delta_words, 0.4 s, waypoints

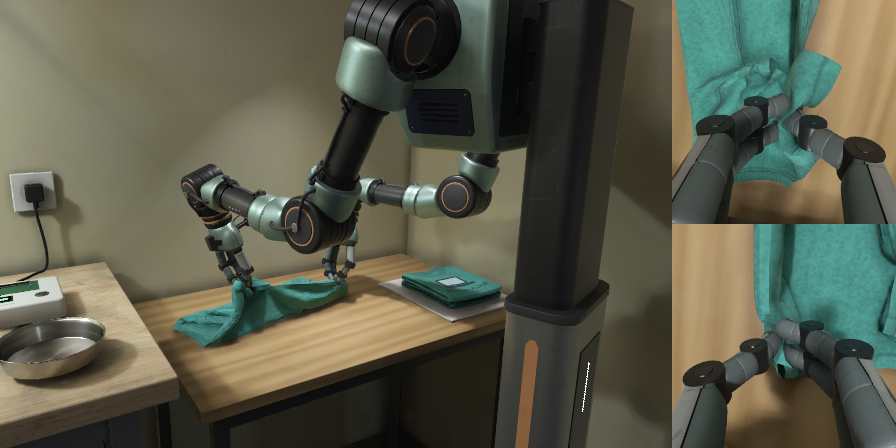R 5 461 1284, -16 92 -35, -70 13 70, 0, tips 0 -10 146, 12 2 146, -12 4 146. L -202 407 1110, 27 94 19, 69 -5 -72, 0, tips 0 8 145, 12 -3 147, -12 -5 145. Base. Camera 520, 0 24 97, 100 -1 0

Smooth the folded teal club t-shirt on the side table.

R left 8 down 8 away 7 tipnear 2 tipright 2t500531480i500478487m500478487 L left 25 down 20 away 24 tipnear 2 cw 4 tipleft 1t500471482i500524485m500519489 B500500500
